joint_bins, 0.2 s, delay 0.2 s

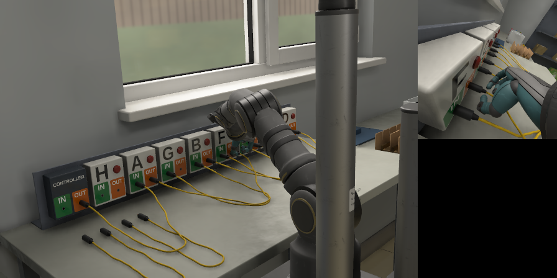R joints 13 50 -24 61 -17 41 92, 603 -346 50, 41 -5 -91, -13 -99 0, 8, tips 14 25 91, 15 54 91, 5 36 60. Torso joints 449. Base. Camera -392 691 487, 71 -65 -25, -68 -73 -6

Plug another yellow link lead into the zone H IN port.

103 108 123 159 110 128 153 38 128 129 127 128 128 128 128 128 128 128 128 128 128
